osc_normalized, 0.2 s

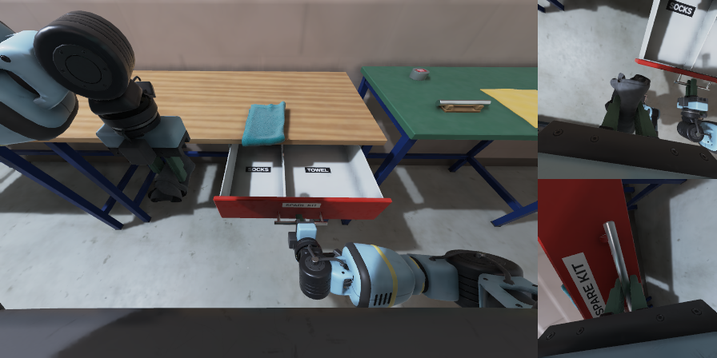R 466 -99 707, 86 1 -50, -50 0 -86, 12. L 441 195 974, 1 -1 -100, -1 -100 1, 23. Base. Head 0 52. Camera 207 1 1255, 62 0 -78, 0 -100 0

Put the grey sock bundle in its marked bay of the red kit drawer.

[-0.250, -0.003, 0.000, 0.000, 0.000, 0.000, 1.00, 0.000, 0.000, 0.000, 0.000, 0.000, 0.000, 0.76, 0.000, 0.000, 0.000, 0.000, 0.000]
